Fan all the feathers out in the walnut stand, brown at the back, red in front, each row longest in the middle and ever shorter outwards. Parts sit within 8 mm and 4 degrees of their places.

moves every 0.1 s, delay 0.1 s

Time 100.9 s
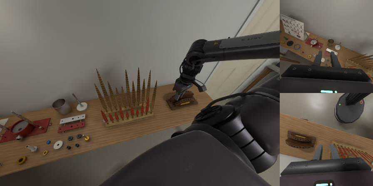C549 R558623344501600500419501442026e601519295 L370558291459571557581499559028e387520179 E463548

B475452460
B472448456
B470446453
B470445452
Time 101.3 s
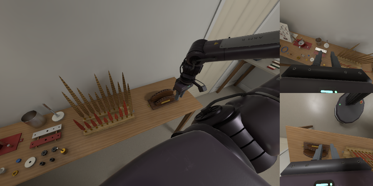C549 R557623343500600500419500442026e596519294 L370557291458571557581500559028e383520176 E463548

B471445453
B472448455
B474452459
B478458464
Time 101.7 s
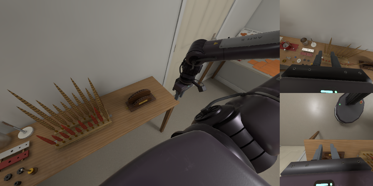C549 R557623344500600499419499442026e596519294 L369557291458571557581501559028e383520177 E463548

B483466471
B487475478
B492484486
hold
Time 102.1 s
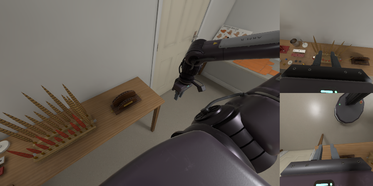C549 R556623344500600500419499442026e597519294 L368557291458571557581501559028e383521178 E463548

hold
hold
hold
R504500499
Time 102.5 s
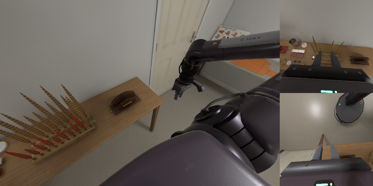C549 R557623344500600500419500442026e601519294 L369558291459571557581500559028e387521180 E463548

hold
hold
hold
hold
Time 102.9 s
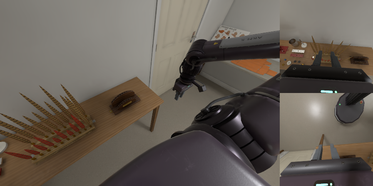C549 R557623344500600500419500442026e600519294 L369557291458571557581500559028e385520180 E463548

hold
E502499
E518491
E548478
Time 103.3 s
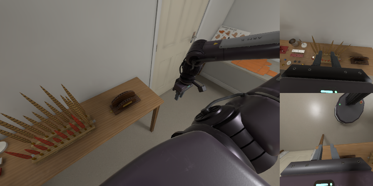C549 R558623344500600500418500442026e601519293 L370558292459571557581500558028e386520181 E464548

E580463
E604452
E610449
E597455
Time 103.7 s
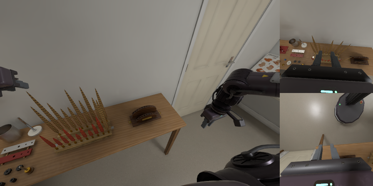C540 R593627316500600500404500473026e616523254 L398561330480571568596500528028e376524220 E483539

E566469
hold
hold
hold
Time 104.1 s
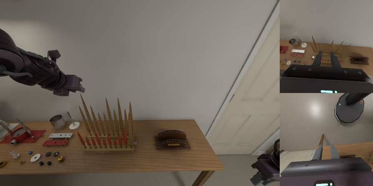C532 R614630285500600500400500501026e619526219 L431564353500571571600500500028e379527253 E499532

hold
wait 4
R499500500501498500500
R497502503502496501500
R496504506503494501500
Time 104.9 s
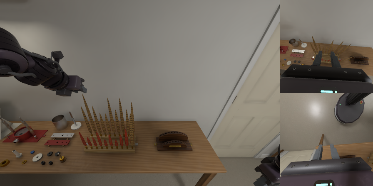C532 R614630284500600500400500500026e619526218 L432564354501571571600500499028e379527254 E500531

R495505509504491501500
R494506511505488501500
R492508514506486501500e507513504
R490509517507485501500e508516505
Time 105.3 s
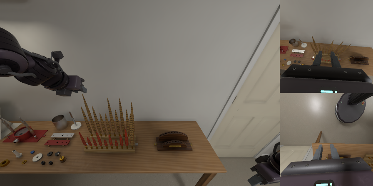C532 R612633288498600506401498487026e620528219 L432564354501571571600500499028e379527254 E500531

R489510520508483500500e508516506
R487510521509481500500e507515507
R485510523510479500500e508517505
R483510526512478499500e508520507
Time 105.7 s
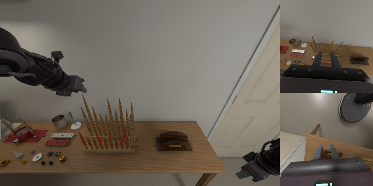C532 R607637297494599516408501462026e624534221 L432564354501571571600500499028e379527254 E500531

R481510528514477498500e507521508
R479509529515476497500e506521509
R478508530515475496500e506524511
R476507532516475494500e506526512
